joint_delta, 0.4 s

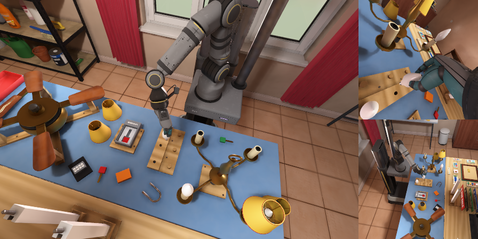R joints 35 3 -3 124 48 49 -102, 392 -126 925, 0 -1 -100, 84 54 0, 12, tips 13 23 104, 13 57 105, 5 37 53. Torso joints 497. Base. Camera 704 -23 1511, -54 -10 -83, -27 96 6

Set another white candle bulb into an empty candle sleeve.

R488502513433439647437488t501511497i501489497m500500500 B500500500
